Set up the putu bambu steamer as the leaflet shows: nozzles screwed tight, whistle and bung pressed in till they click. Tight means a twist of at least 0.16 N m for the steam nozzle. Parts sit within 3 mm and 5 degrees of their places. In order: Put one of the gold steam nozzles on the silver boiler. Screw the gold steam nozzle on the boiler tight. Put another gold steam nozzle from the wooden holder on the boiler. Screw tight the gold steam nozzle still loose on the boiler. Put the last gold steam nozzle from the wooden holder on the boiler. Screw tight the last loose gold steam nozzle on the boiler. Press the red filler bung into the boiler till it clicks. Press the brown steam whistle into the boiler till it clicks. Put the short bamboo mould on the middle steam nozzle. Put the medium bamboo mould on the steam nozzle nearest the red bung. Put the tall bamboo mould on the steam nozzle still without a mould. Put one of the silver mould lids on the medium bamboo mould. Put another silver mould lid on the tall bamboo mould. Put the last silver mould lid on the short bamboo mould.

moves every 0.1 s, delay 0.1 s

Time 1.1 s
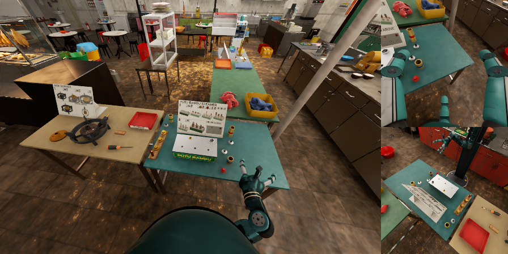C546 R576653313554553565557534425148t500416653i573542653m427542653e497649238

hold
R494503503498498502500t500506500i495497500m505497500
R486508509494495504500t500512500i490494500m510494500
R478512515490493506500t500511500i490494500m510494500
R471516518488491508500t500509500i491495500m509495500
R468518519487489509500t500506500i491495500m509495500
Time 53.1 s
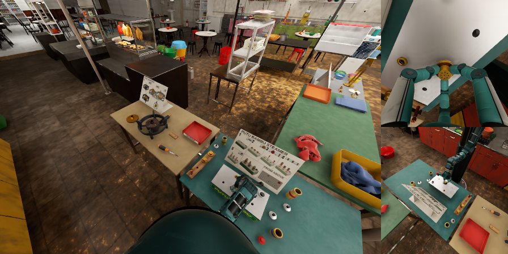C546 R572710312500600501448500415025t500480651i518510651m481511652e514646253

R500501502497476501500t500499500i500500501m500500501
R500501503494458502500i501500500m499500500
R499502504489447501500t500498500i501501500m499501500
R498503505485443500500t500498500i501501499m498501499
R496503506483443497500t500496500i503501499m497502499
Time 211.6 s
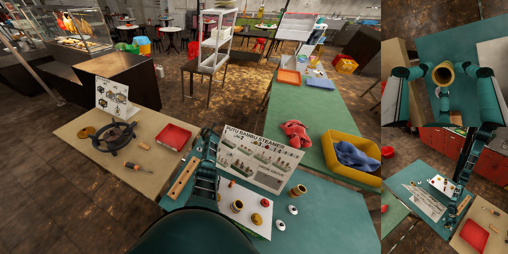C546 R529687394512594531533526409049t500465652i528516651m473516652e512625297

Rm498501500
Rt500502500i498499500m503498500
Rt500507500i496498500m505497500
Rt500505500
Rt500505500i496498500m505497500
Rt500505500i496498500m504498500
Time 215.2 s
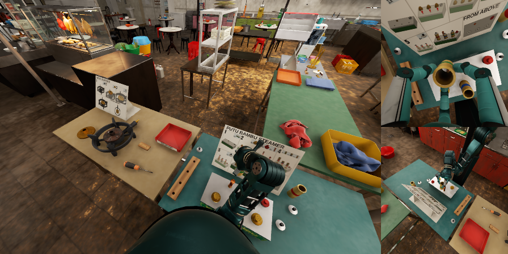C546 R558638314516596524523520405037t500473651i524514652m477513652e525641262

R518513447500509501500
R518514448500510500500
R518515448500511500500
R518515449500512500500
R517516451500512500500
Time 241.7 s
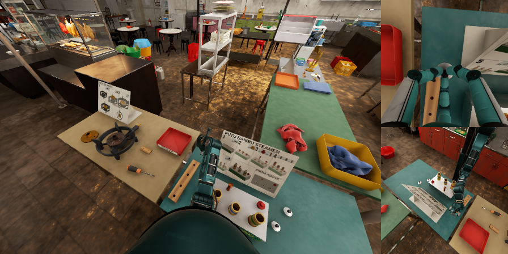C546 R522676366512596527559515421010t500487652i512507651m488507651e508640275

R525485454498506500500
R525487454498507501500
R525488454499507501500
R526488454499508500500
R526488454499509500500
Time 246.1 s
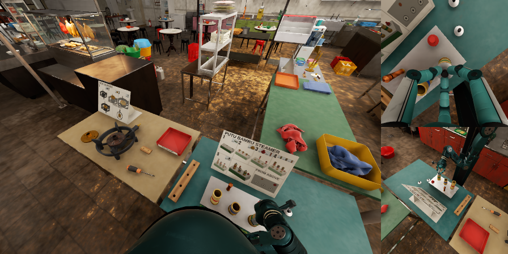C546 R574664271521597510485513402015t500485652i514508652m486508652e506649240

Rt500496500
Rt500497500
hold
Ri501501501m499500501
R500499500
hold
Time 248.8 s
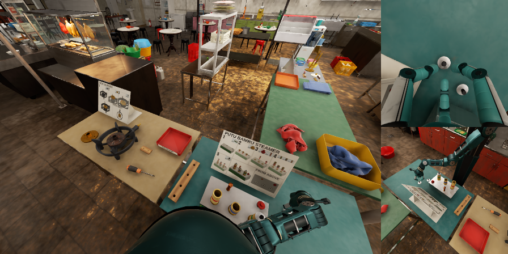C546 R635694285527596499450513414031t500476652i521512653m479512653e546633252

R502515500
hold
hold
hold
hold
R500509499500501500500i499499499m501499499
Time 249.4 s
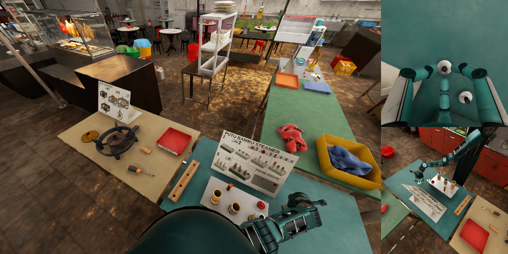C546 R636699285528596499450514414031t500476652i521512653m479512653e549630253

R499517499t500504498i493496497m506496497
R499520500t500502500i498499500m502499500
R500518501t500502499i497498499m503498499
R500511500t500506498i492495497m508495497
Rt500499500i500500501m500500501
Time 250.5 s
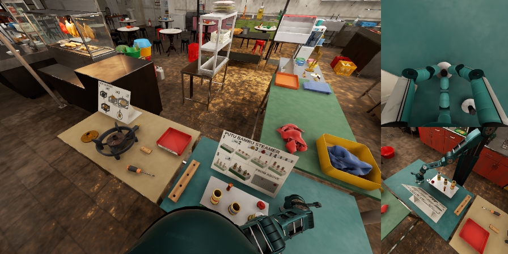C546 R636708285528596499450513415019t500480652i515509651m485509651e553627254

Rt500505500i496498500m503498500
Rt500505500i496498500m504498500
Rt500501499i499499499m501499499
Rt500505497i493496496m506496496
Rt500509495i488493493m512493493
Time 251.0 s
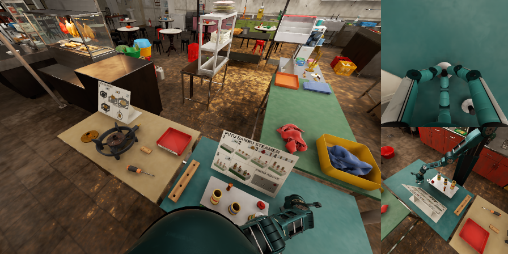C546 R636707285528596499450514415013t500484653i513507653m487507653e553627254

Rt500512495i486492492m514492492
Rt500511495
hold
hold
R497489502500499500500
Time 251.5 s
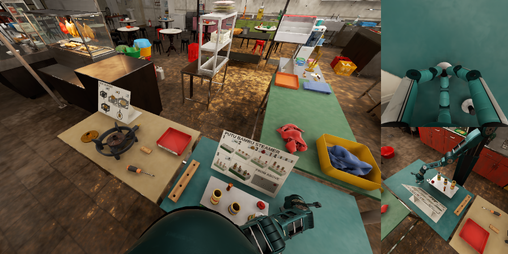C546 R636708285528596499450513415011t500485652i511507652m489507651e553627254

R493477504500498500500
R482470509500496500500
R471467514500493500500
R462468517500491500500
R458471520500490501500
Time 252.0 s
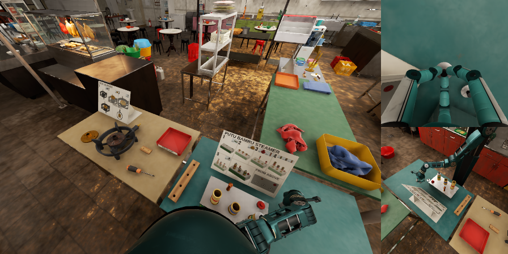C546 R629696289528596501455514412011t500485652i511507652m489507651e542635253

R455475522500488501500
R454477523500487501500
R454478523500487501500
R454479524500486501500
R453479524500485501500
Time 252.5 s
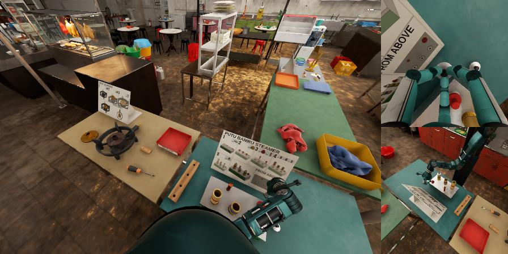C546 R605682300527596507475514404011t500485652i511507652m489507651e526643252

R453479524500485501500
R453479524500484501500
R453479524500484501500
R454478524500483501500
R453479524500483501500
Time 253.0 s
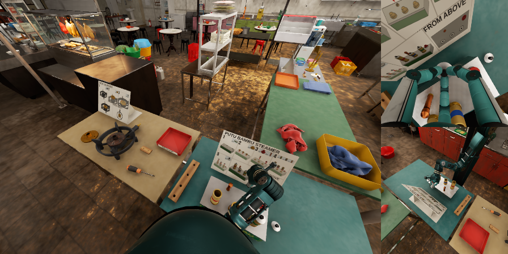C546 R580670312524596513502513401011t500485652i511507652m489507651e518646253

R454479524500483501500
R453479524500482501500
R454478524500482501500
R454478524500482501500
R454478524500481501500
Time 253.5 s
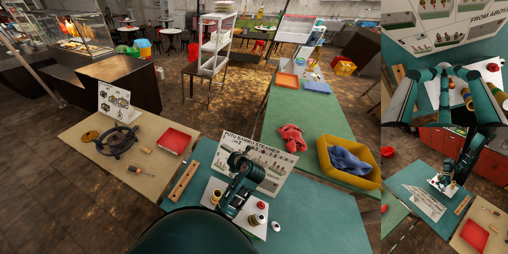C546 R555659325518596520532513406011t500485652i511507652m489507651e515645258

R455479523500482501500
R463483519500485501500
R472487514500489501500
R484492508500494500500
hold
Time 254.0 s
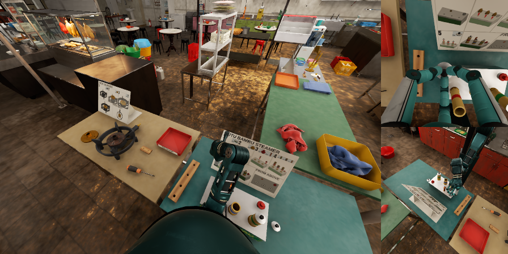C546 R534649335512596524557513419011t500485652i511507652m489507651e514643267

R500499501500499501500
hold
hold
hold
B494500500
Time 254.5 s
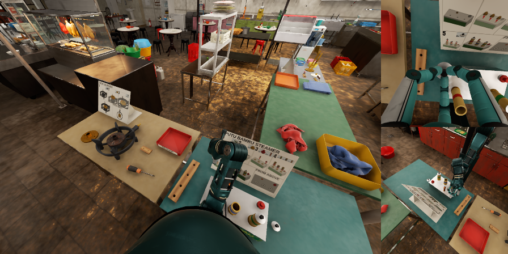C546 R532648336511597524559513421011t500485652i511507652m489507651e514642269

B481500500
B466500501
B454500503
B445500503
B442500503
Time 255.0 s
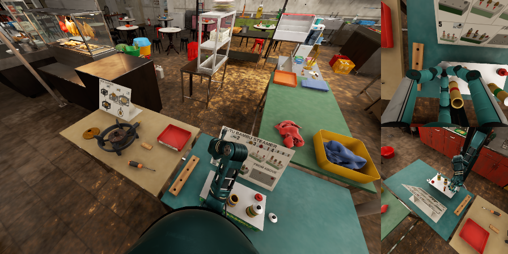C546 R532649336511597523559513421011t500485652i511507652m489507651e514642267

B444499502
B451499502
B462500500
B477500498
hold
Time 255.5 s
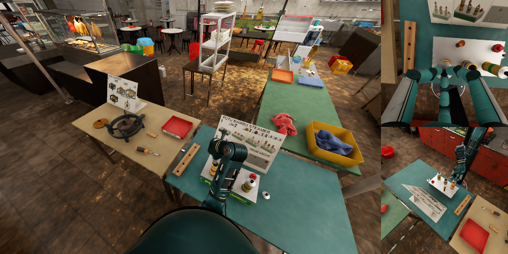C546 R532648337511596524559513421011t500485652i511507652m489507651e514642270

hold
hold
hold
hold
hold
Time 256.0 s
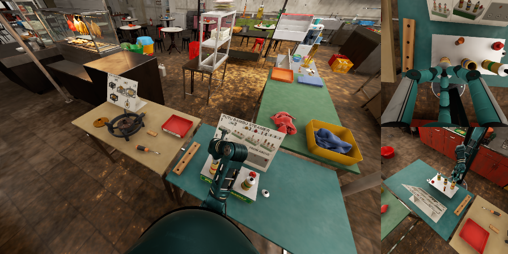C546 R532649336511597523559513421011t500485652i511507652m489507651e514642267

hold
R500501501
hold
hold
R500504499
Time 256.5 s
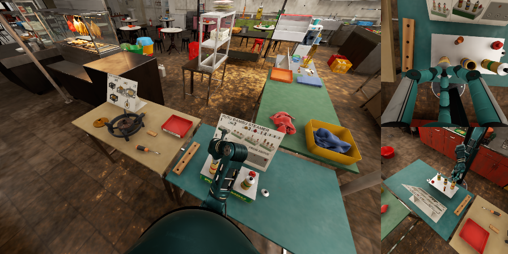C546 R532649336511597524559513421011t500485652i511507652m489507651e514642268

R500508498500501500500t500511494m512493493
R500507499
hold
hold
hold
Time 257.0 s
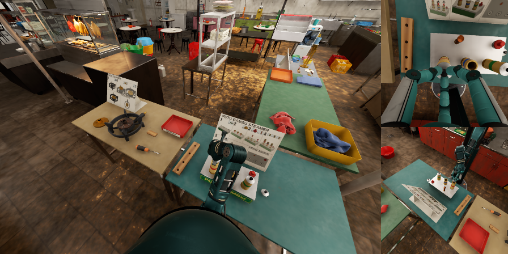C546 R533651336511597524559513420011t500486652i511507652m489507651e513643267

hold
R500504499
R500508500
R500510500
R500509500
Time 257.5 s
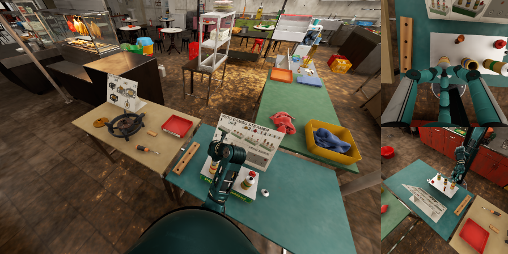C546 R533653336511597523559513420011t500486652i511507652m489507651e513643266

R500508500
R500508500
R500507500
R500506500
hold
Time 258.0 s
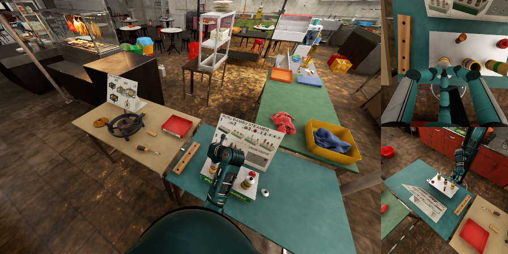C546 R532657336511597523559513420011t500486652i511507652m489507651e511644263

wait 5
Rt500505497i493496496m506496497
Rt500499500i499500500m501500500
Ri501500500m499500500
Rt500499500i501501500m499501500
Rt500499500i502501500m498501500
R500500500t500498500i502501500m497501500
Rt500497500i503501500
Rt500498500i503502500m498501500
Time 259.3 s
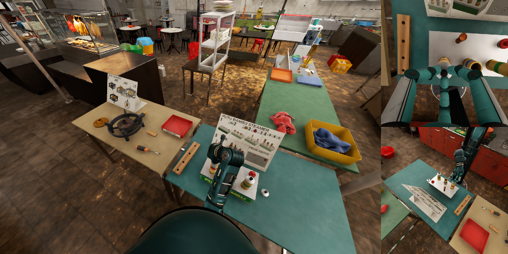C546 R533658336511597524559513420016t500483652i514508652m486508652e511645263

Rm498501500
Rt500499500i502501500m498501500
Ri502501500
R500499500m498501501
hold
hold
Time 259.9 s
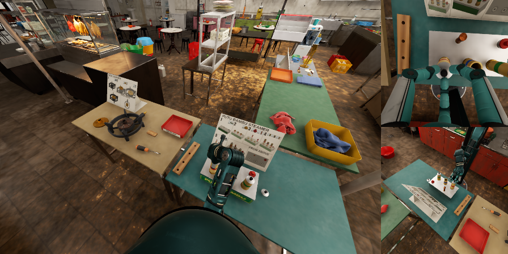C546 R533658336511597524559513420023t500480652i518510652m483510652e511645263

hold
R504490500500501500500t500496500i503502500m497502500
R511482501500502500500
R529485502500506500500
R546494501500510500500
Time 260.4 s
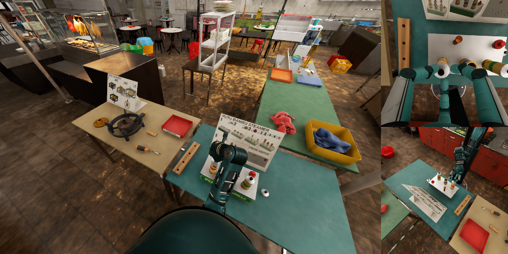C546 R536653336511597523557513419030t500476652i520512652m480512652e513644265

R555501501500512500500
R556506501501511499500
R556508498501511499500
R555508494500511499500
R553509489500510499500
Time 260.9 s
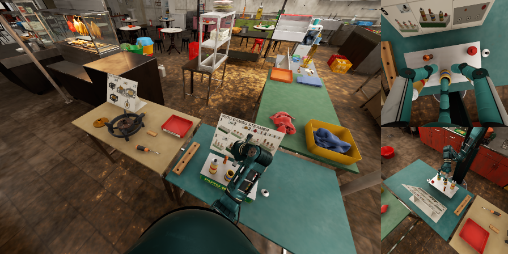C546 R565655336516596521539513409032t500476652i521512652m479512653e524639268

R553509485500510499500
R551509480501511499500
R549509475501511499500
R546510471500510499500
R543513469500510499500
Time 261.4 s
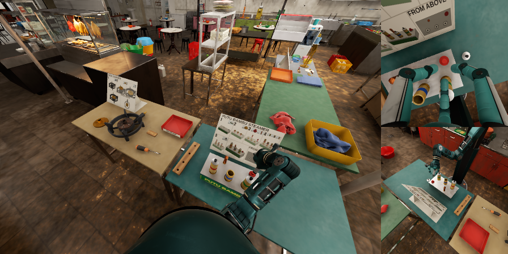C546 R593660326520596518521514403032t500476652i521512652m479512653e535636265

R538523471500509499500
R533533474500508499500
R526543480500506499500
R519549486500505499500
R511553491
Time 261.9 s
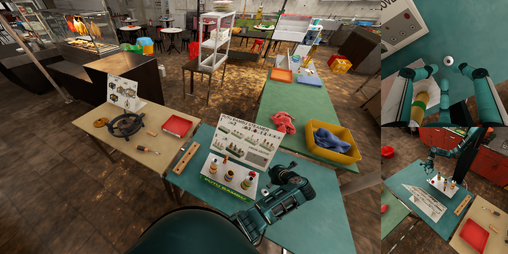C546 R611677312523596515507514401032t500476652i521512652m479512653e540635259

R506552495500501500500
R502544498
R500531500
R499516500500500499500
hold
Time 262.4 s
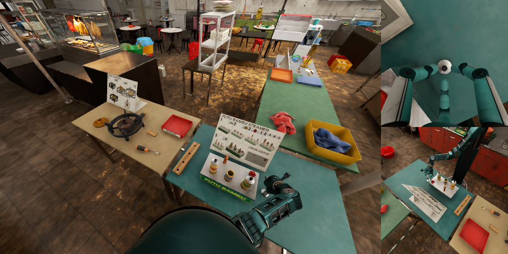C546 R613699310523596514505514401032t500476652i521512652m479512653e541635258

hold
hold
hold
R500508501t500502500i498499500m503499500
R500516501t500501500m503498499
R500519501t500506498i492495497m509495496
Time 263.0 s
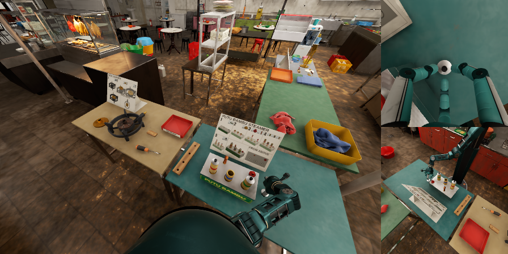C546 R613700310523596514505514401031t500476652i521512652m479512653e541635258

R500518500t500502500i498499500m501499500
R500511500t500504499i495497498m505497498
R500504500t500499502i502501502m497502502
R500500500t500501499i498499499m502499499
Rt500506497i492495496m508495496
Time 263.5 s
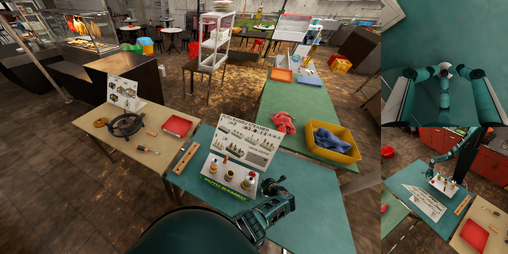C546 R613708310523596514505514401020t500481651i516509651m485509651e544633259

Rt500502500i499500501m500500501
Rt500505502i500500502m500500502
Rt500497502i503502502m497502502
Rt500504498i493496497m507496497
Rt500509495i486492493m514492493
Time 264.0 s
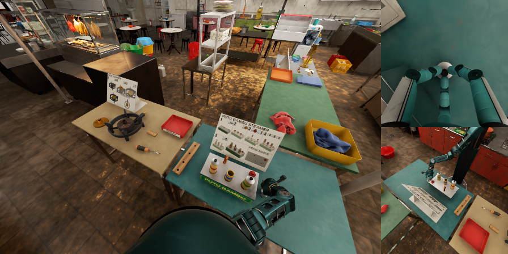C546 R613707310523596514505514401016t500484652i514508652m486508652e544633259

Rt500511495i485491492m515491492
Rm512493494
Ri488493493
Rm512493493
hold
